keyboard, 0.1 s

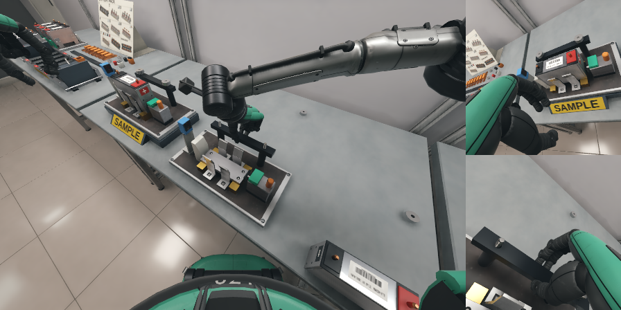R 24 335 335, 2 100 -1, 57 0 82, 19, tips 15 29 124, 24 63 125, 6 63 125, -10 42 56, -22 41 51. L -436 162 359, 0 100 0, -17 0 -98, 36, tips 15 -21 124, 24 -72 125, 7 -72 126, -10 -40 66, -22 -39 59. Base. Head 0 45. Camera 436, 0 79 61, 100 0 0

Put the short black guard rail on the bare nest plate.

R> r1 s1 z2 thumb 0 -4 1 index 0 2 1 middle 0 2 1
